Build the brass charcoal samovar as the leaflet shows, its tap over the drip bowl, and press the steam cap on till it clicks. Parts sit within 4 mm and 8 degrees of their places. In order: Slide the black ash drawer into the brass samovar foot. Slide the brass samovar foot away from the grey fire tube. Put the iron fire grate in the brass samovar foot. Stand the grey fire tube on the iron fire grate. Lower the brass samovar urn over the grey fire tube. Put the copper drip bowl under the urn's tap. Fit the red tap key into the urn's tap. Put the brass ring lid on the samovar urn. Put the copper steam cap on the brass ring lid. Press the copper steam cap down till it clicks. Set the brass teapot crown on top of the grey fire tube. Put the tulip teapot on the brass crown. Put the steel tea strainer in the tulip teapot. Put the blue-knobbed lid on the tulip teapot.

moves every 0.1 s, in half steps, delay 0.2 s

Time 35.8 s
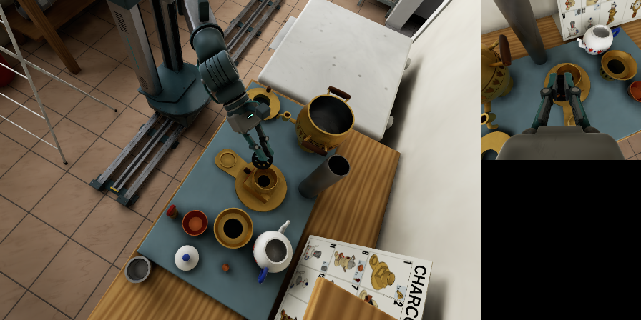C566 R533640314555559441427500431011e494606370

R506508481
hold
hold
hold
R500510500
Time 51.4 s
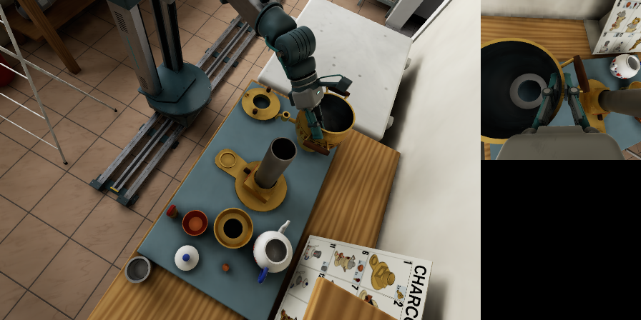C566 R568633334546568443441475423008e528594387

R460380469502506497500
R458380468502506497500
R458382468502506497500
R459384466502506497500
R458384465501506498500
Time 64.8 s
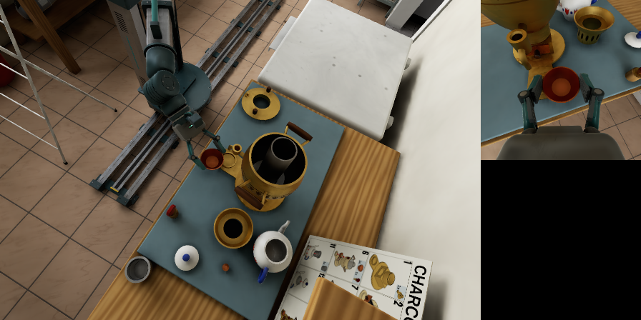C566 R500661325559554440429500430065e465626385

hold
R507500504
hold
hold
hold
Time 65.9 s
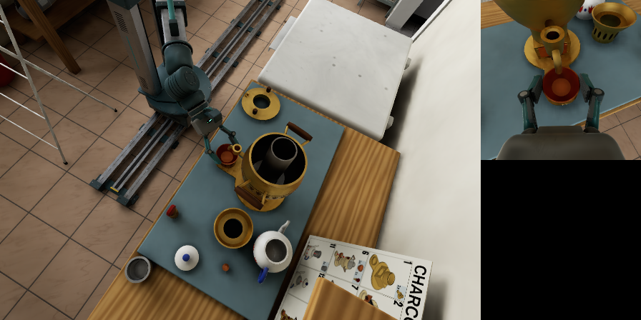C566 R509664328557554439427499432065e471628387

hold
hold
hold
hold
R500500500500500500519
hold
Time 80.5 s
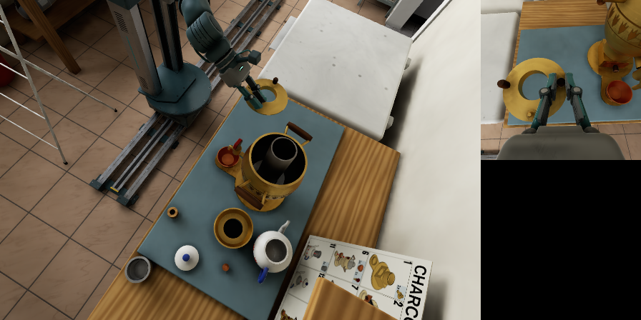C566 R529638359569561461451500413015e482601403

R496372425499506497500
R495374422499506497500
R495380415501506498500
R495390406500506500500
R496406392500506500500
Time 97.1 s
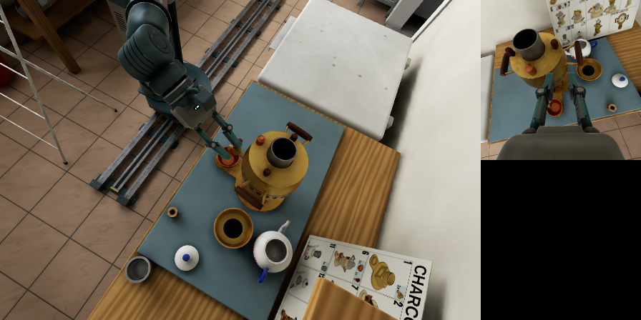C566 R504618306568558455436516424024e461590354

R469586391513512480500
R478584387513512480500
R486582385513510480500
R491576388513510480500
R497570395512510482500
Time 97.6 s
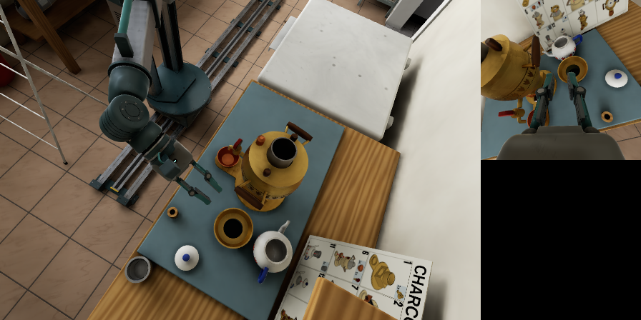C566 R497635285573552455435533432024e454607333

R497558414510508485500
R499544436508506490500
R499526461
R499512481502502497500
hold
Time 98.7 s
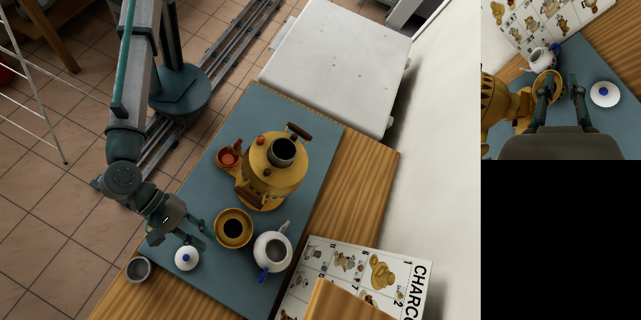C566 R496648265576547455435546439024e452620315

R538554498
R535552499
R530548500
R524536502
R515522502
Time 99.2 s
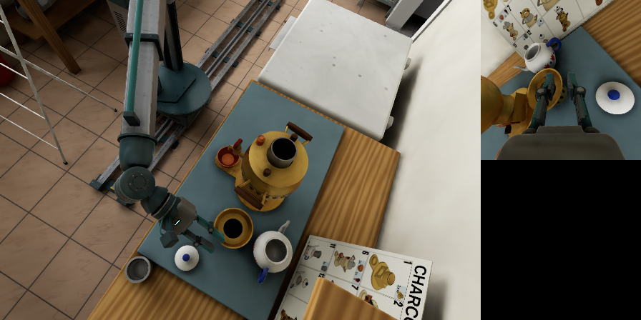C566 R502657265576547455436546439024e458628315

hold
hold
hold
R500500500499500502476
hold
hold
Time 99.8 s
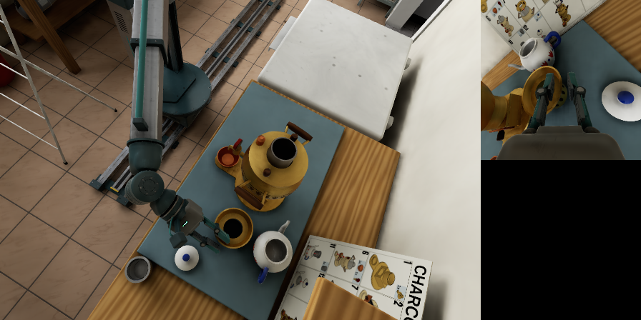C566 R505661265576547455435546439024e460631315

hold
hold
hold
hold
hold
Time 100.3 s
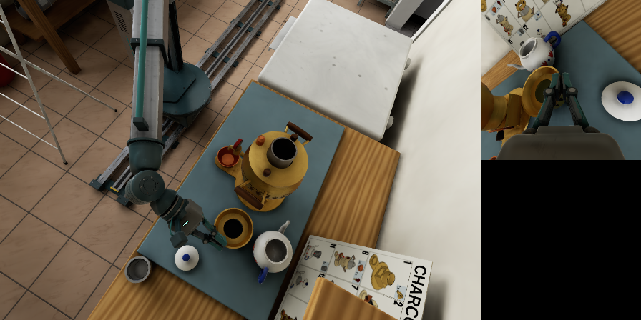C566 R505661265576547455435545439003e460631315

R494476503
R484454512
R454442534
R426444559
R409442582501500498500
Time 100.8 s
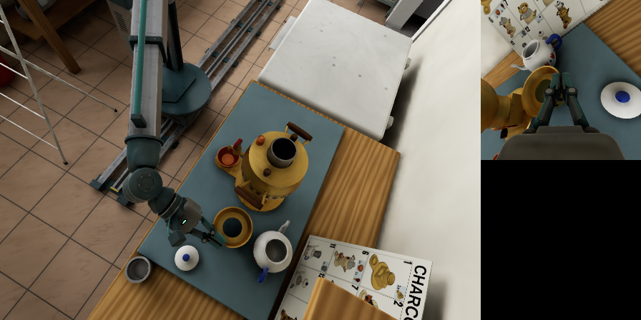C566 R503656267575547455435545438003e458626317

R414432594
R438414598
R467396596
R498384590
R520376584
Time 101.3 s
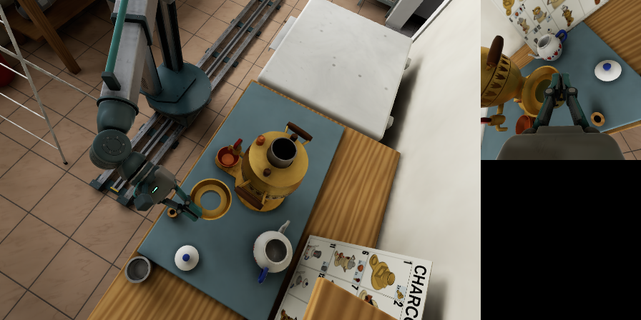C566 R488641284576547455435545439003e445613335

R531374579
R540372577
R542372576
R544372573
R554374567
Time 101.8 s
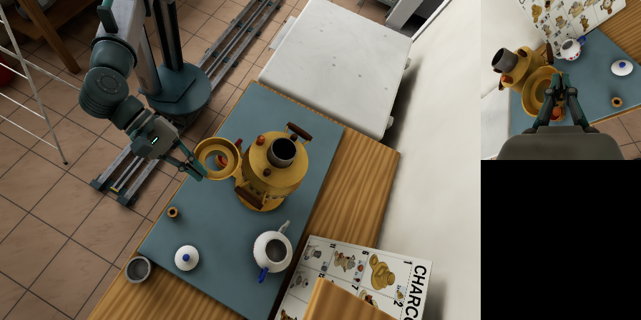C566 R493616300576547455435545439003e449591351

R568378554
R590398523
R608422491
R616456459
R614482442
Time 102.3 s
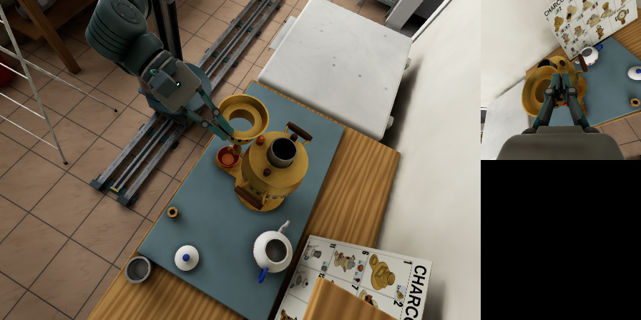C566 R508594309575548455435545439003e462572359

R594496442
R570500452
R543500471
hold
hold
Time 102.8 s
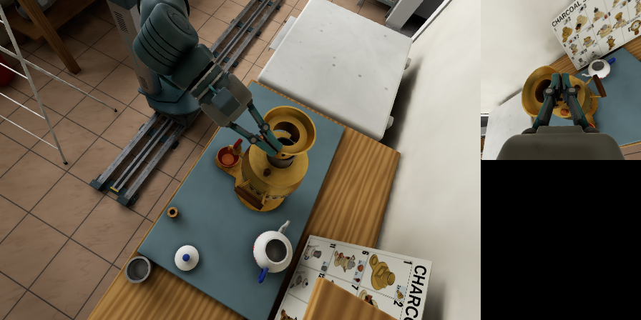C566 R525592299576547455435545439003e477570348

hold
hold
R499510502500502500500
R500518504
R500524504
R501526503
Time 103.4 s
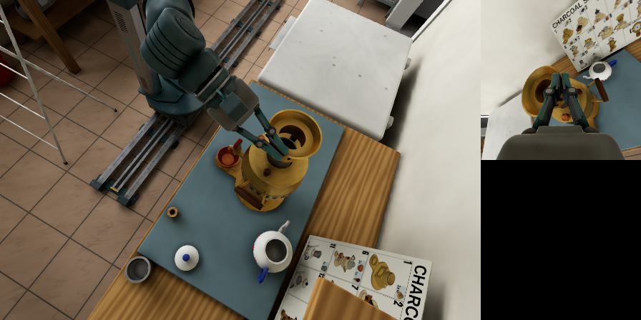C566 R526593298576547455435545439003e478571348

R500530500
R500536500
R500538500
R500538500
R500532500
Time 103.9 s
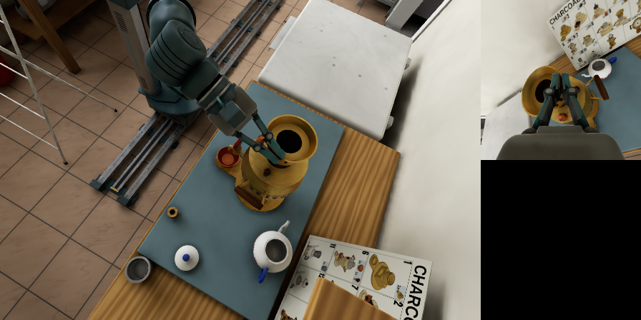C566 R526599299575547454435545439003e479577349

R500526500
hold
hold
hold
hold
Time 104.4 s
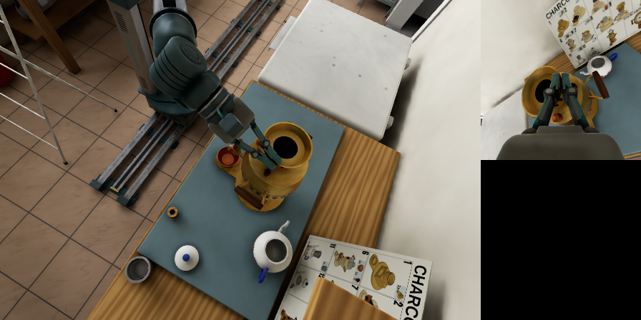C566 R526604299575547454435545439003e479581349

R500500500500500500510
R500500500500500500508
hold
hold
hold
hold
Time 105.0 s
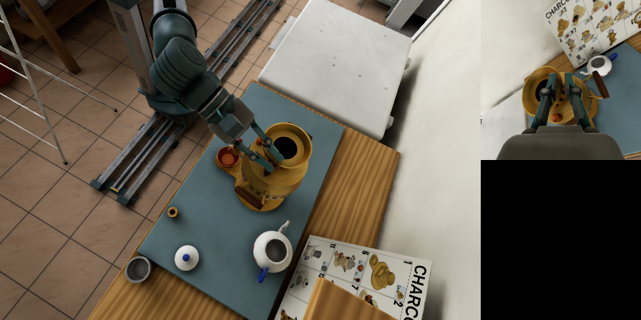C566 R526604299575547454435545439014e479581349

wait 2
R484484505500500500540
R468468508498500499540
R460458494496496503540
R466464474494492503540
R494492437491486509540
R519520408487480511540
R540542387483476514537
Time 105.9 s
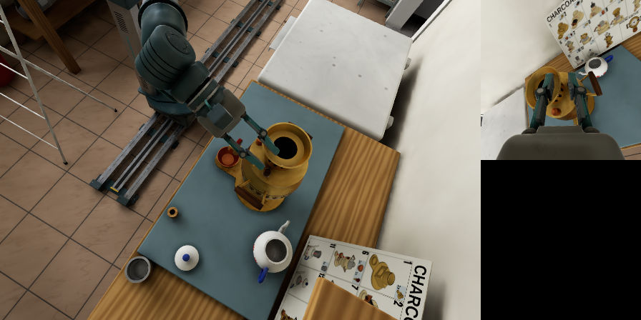C566 R521599297576547455436543437038e474576345

R548552380482476515500
R547556378482476515500
R545560378482474515500
R536570382481474514500
R529580390479472513500
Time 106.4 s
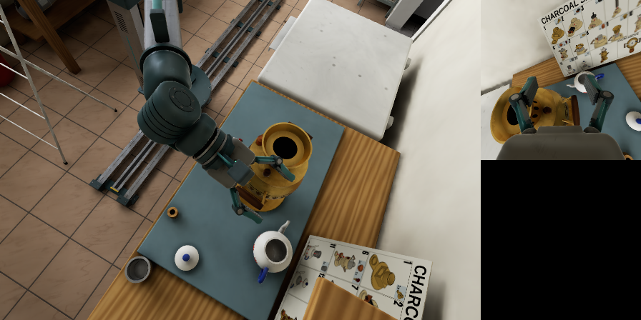C566 R529607275578550462443529423082e481582319

R518600418476472514500
R512616449474470513500
R507624488475472511500
R504618514478474511500
R502596526482480508500
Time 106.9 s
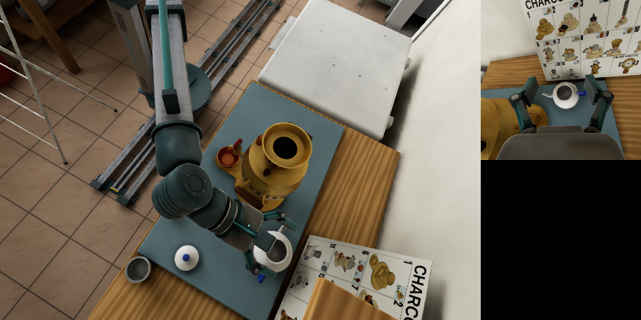C566 R534625258580552469458512410082e484599299

R502570526487484507500
R502544517
hold
hold
hold
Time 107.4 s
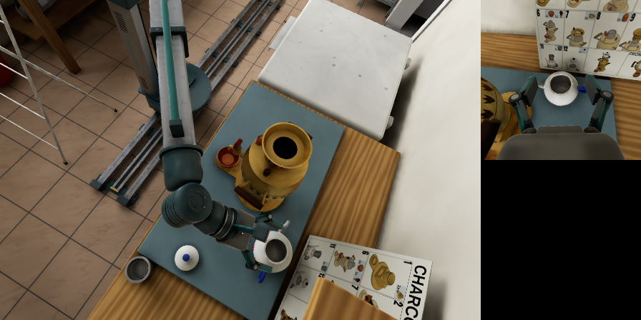C566 R534641261581553474469500405082e484611301

hold
R511520497
R520540493
R528556490
R526556490
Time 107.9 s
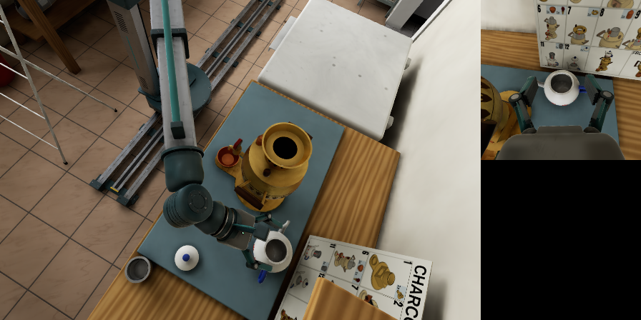C566 R535644261581553474469500405082e485613301

R523550492
R518542496
R513530498
hold
hold
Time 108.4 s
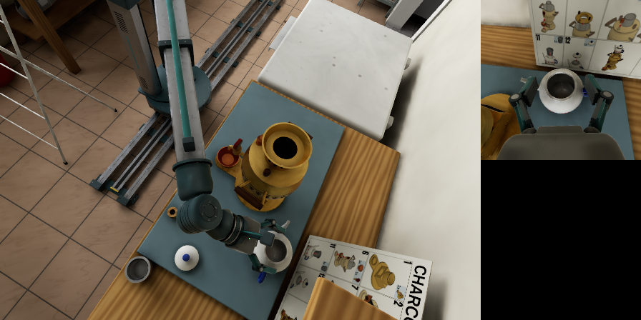C566 R540654260581553474469500405082e489622299

hold
R500500500500500500465
hold
hold
hold
hold
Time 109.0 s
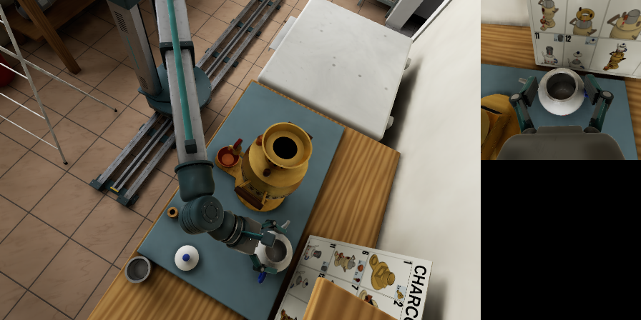C566 R540654260581553474469500405074e489622299

hold
hold
hold
hold
hold
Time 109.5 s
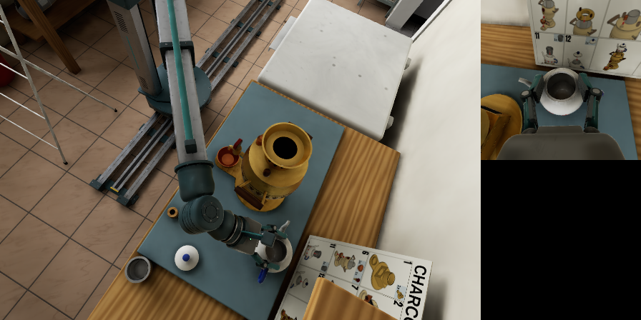C566 R540654260581553474469500405061e489622299

R500476500
R501448498
R500408496498502499500
R498380495498504499500
R498364492
R499356490500506500500
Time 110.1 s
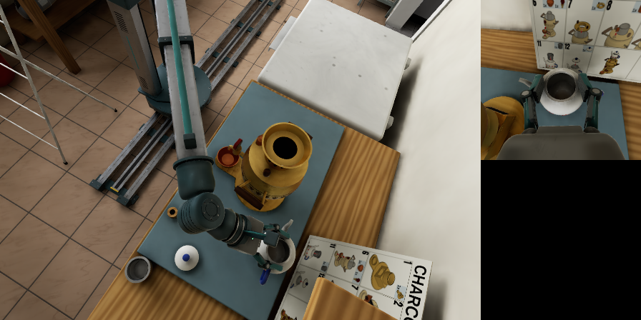C566 R540644259581553473468500405061e489612299

R499354490
R498352492500506500500
R497352498498506499500
R494352506498506499500
R491356525498506499500
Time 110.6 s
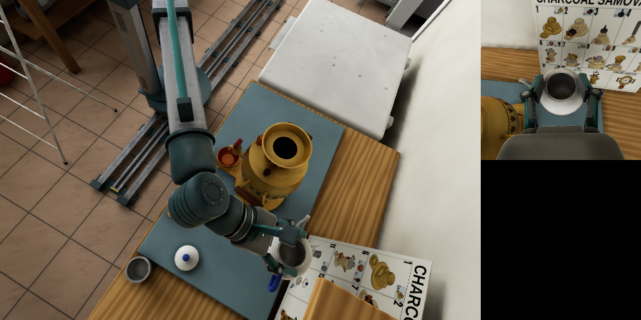C566 R540615257579553470465500406061e489587299

R487364543500506500500
R484378569501506498500
R482394591501506498500
R479414612499506497500
R481432625498506499500
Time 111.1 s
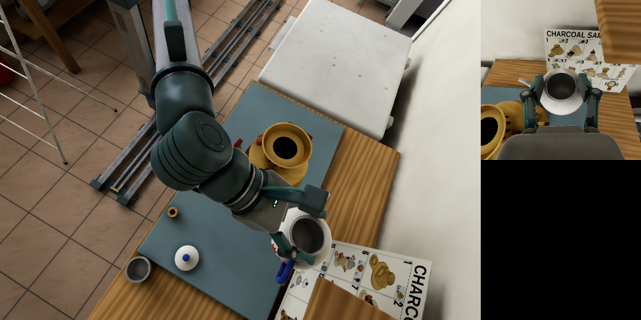C566 R537589267578553467461500408061e488563309

R485452634498506499500
R491470639500506500500
R498488636500506500500
R503500627
R504506603500504500500
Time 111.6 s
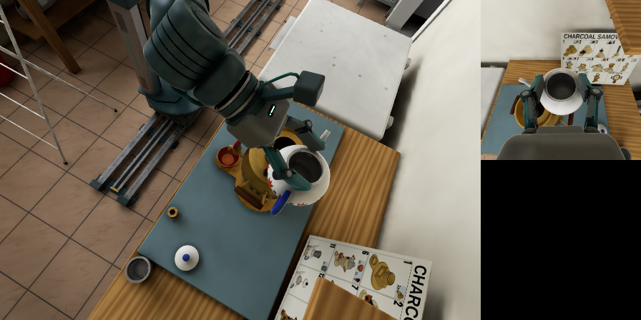C566 R534579292577553463457500410061e485556337

R505506578
R503502548
hold
hold
hold
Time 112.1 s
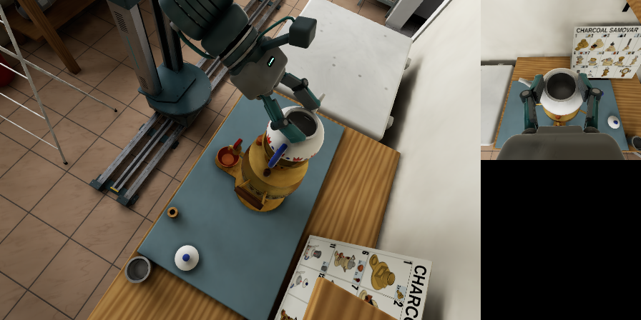C566 R535580308576553462455500411061e486557353

hold
R500508500
R501518498500502500500
R501524498
R500522500
R500520500
R500520500
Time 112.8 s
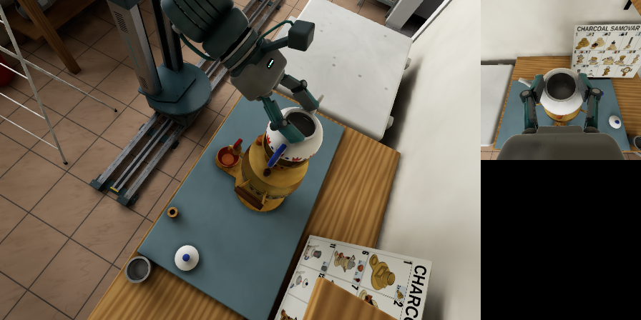C566 R535583308576553461455500411061e486560353

R500518500
R500516500
R499510502
hold
hold
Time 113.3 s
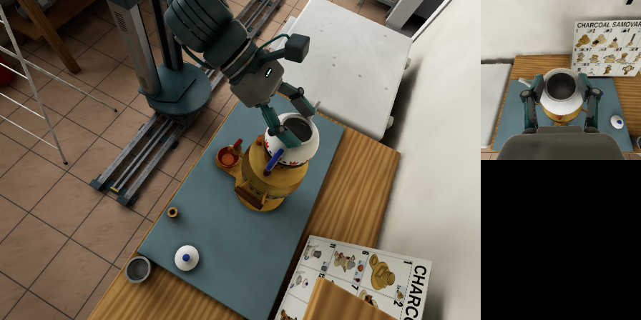C566 R536587307576553461455500411061e486563353

R500502500500500500515
hold
hold
hold
hold
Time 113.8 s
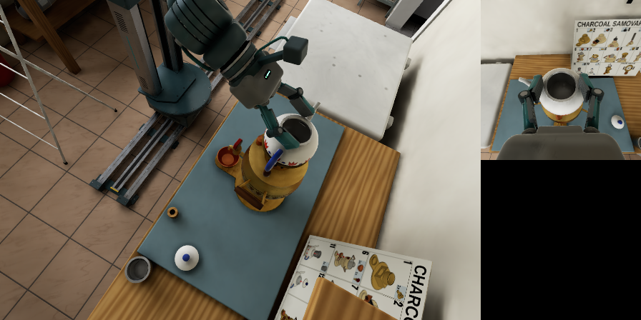C566 R535588308576553461455500411074e486564353

hold
R487480507500500500506
R473462512
R451454510
R434464500502504501500
R420500476502506501500
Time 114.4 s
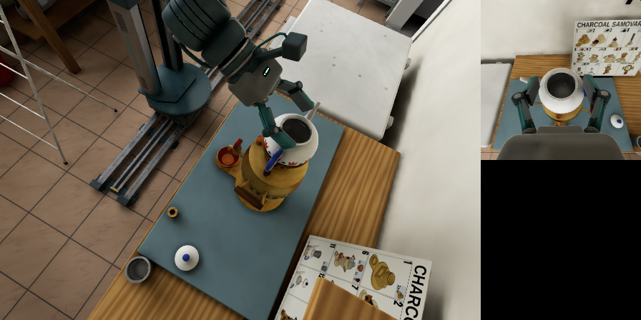C566 R533584309576553461455500411082e483560354

R411536455500510500500
R404564438500512500500
R404576430500514500500
R401580427500514500500
R402580429500514500500
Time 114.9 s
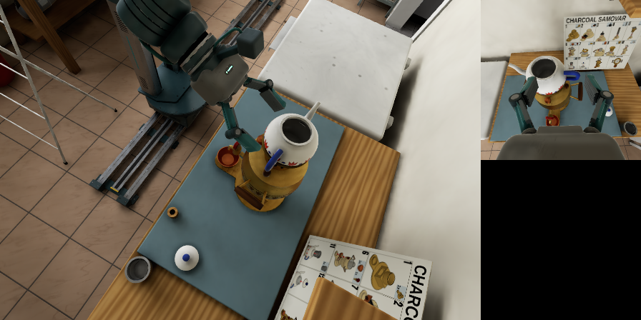C566 R517587302573553457450500413082e470565349

R402582429500514500500
R404582430500514500500
R405584431502514501500
R405586431501514503500
R407590432499514502500
